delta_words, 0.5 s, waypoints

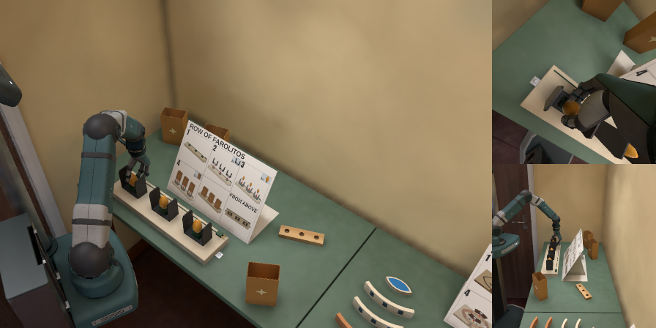R -405 1360 1277, -42 80 -43, 55 60 57, 32, tips 15 26 124, 25 71 126, 7 73 125. Base. Camera 1451, 2 70 71, 100 -2 0

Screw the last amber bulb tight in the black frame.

R right 3 up 1 near 2 cw 29 close 15t501514496i498491498m500491497 B500500500
